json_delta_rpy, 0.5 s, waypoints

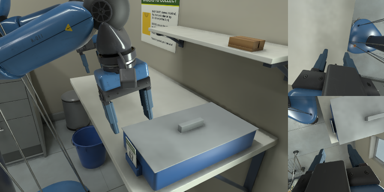R 369 -320 1021, 17 0 -99, 97 16 17, 70. L 322 117 1004, 18 -18 -97, -98 -12 -16, 50. Base. Camera 286 -679 1257, 26 86 -44, 96 -29 1

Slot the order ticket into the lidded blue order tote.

{"done": true}
